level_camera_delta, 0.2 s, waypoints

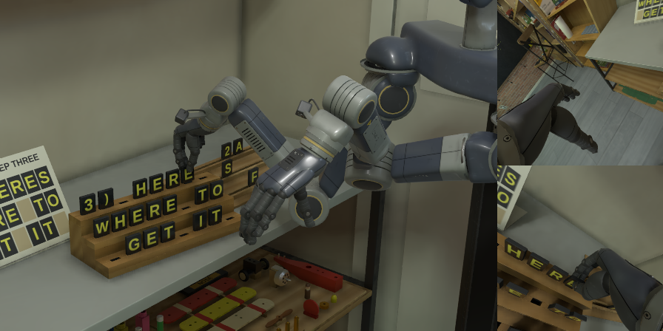R -130 699 1823, -5 100 6, -65 -8 76, 3, tips 15 37 124, 24 54 125, 7 55 125, -10 43 56, -22 42 51. L 61 582 1243, 0 100 0, 91 0 42, 96, tips 15 12 123, 21 -106 124, 4 -106 125, -13 -107 122, -28 -104 102. Base. Camera 843, 1 36 93, 100 -2 0

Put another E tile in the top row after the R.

R501503500500500500497t502517494i498491496m499493497r500500500l500500500 L500500500500500500500 B500500500
